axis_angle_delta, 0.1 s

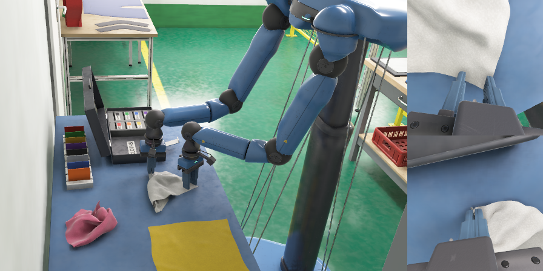R 557 -109 28, 5 0 -100, -100 0 -5, 2. L 420 -5 23, -3 4 -100, -81 -59 0, 31. Base. Camera 792 1448 1102, -23 -83 -50, -97 23 8

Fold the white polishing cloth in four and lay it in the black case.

right position: 0.0 0.0 0.0; gripper: 0.3
left position: -0.1 0.0 -0.8; rotation: -0.57 -0.82 0.03 0.1
